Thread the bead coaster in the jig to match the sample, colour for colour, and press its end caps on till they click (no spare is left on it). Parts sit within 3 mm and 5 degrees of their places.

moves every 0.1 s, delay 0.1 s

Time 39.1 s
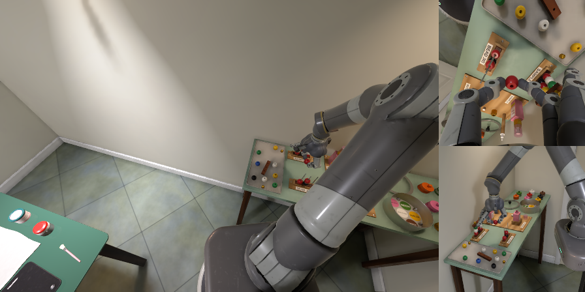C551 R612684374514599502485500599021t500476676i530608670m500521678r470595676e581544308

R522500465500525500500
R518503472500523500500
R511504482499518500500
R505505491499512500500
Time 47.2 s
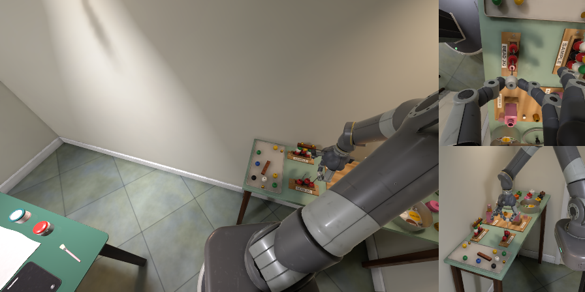C551 R622685359499600500528500596021t500476676i530596676m500521677r470595676e589545298

hold
hold
R500503500
R500506500499500499500
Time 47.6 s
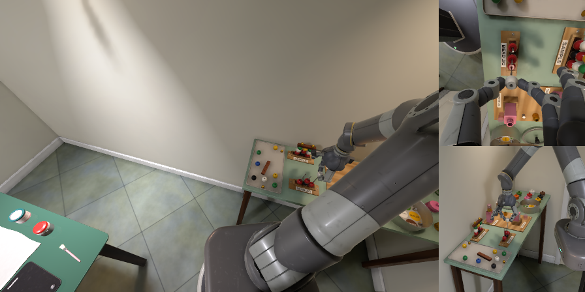C551 R622685359500600500528500596021t500476676i530596676m500521677r470595676e589545299

R499507500
R499507500
R500507500
R500509500
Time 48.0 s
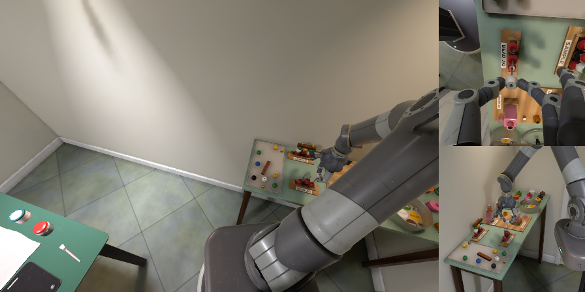C551 R622689359501600499528501596021t500476676i530596676m500521677r470595676e590546300

R500514500
R500520500
R500525500
R499527500
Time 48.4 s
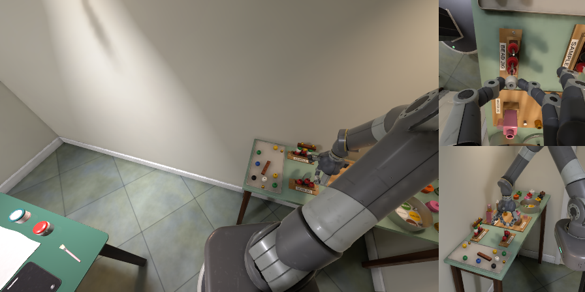C551 R622696359501600499528501596021t500476676i530596676m500521677r470595676e592550303

R500522500
R500516500t500507498i500499500m500490497
R500510500t500502499i500499500m500497499
R500505500t500499500i500501500m500501500
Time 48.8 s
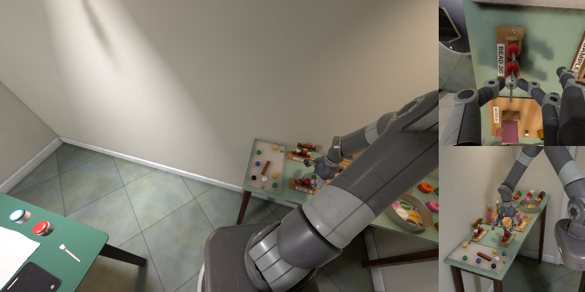C551 R622705359501600499529501596021t500476676i530595676m500521678r470595676e596555308

Rt500498500i500501500m500502500
Rt500497500m500503500
Rt500496500m500503500
hold
